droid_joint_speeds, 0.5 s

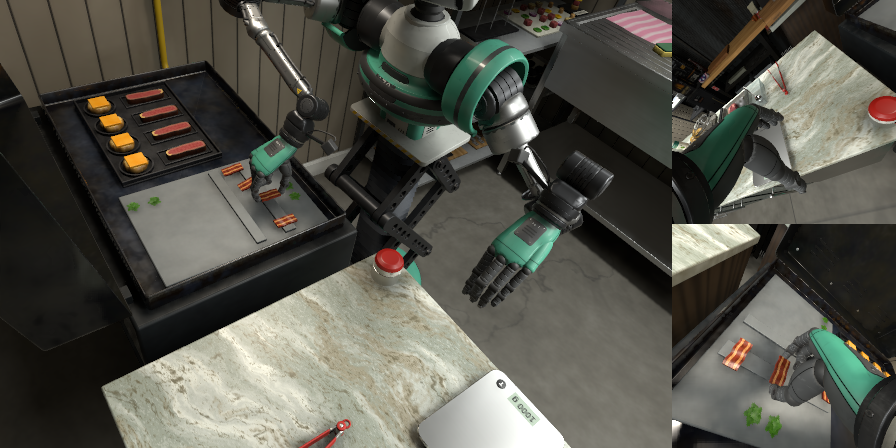R joints 107 22 -114 117 54 -77 110, 434 0 45, 0 1 -100, 99 -12 0, 29, tips 15 15 124, 15 75 125, 6 44 69, -10 40 61, -21 40 55. L joints -7 48 58 122 68 -105 -5, 322 496 195, 0 0 -100, -100 0 0, 96, tips 15 12 123, 21 -106 124, 4 -106 125, -13 -107 122, -28 -104 102. Torso joints 302. Base. Camera 943 668 848, -52 -46 -72, -76 64 14

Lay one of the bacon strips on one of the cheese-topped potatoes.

[0.13, 0.52, -0.08, 0.13, 0.00, 0.09, -0.23, 0.85, 0.000, 0.000, 0.000, 0.000, 0.000, 0.000, 0.000, 0.000, -0.007, 0.000, -0.001, -0.004, 0.000, 0.002, -0.004, -0.01, -0.01, -0.01, 0.00, -0.01, 0.01, -0.01, 0.00, 0.000, 0.000, 0.000, 0.000, 0.000, 0.000, 0.000, 0.000, 0.000, 0.000, 0.000, 0.000, 0.000, 0.000, 0.000, 0.005, 0.000, 0.000, 0.000]
